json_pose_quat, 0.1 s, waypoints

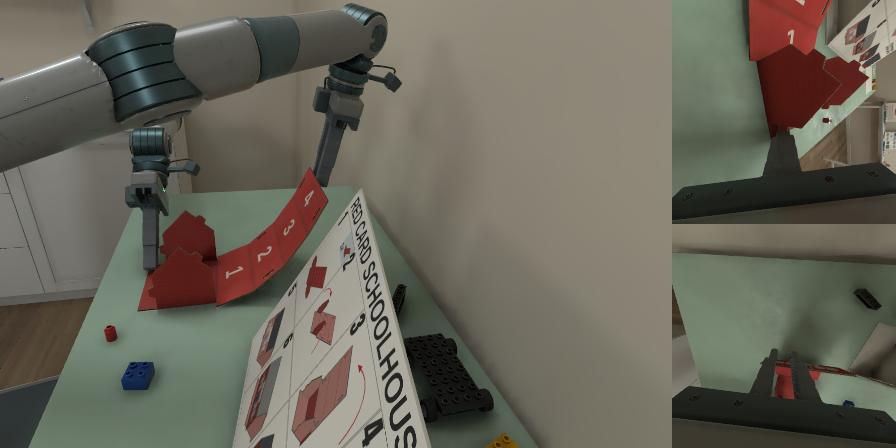R 730 -260 1038, -17 14 -98, -28 -96 -9, 25. L 412 -179 867, -16 -70 -70, -15 -68 72, 0. Camera 425 -926 1317, 41 79 -46, 90 -43 5
{"right": {"position": [0.730, -0.260, 1.038], "rotation": [0.057, -0.985, 0.136, 0.095], "gripper": 0.025}, "left": {"position": [0.412, -0.179, 0.867], "rotation": [0.386, 0.916, -0.098, -0.044], "gripper": 0.000}}

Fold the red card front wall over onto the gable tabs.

{"right": {"position": [0.689, -0.252, 1.068], "rotation": [0.033, -0.982, 0.122, 0.141], "gripper": 0.027}, "left": {"position": [0.414, -0.180, 0.863], "rotation": [0.378, 0.920, -0.097, -0.040]}}
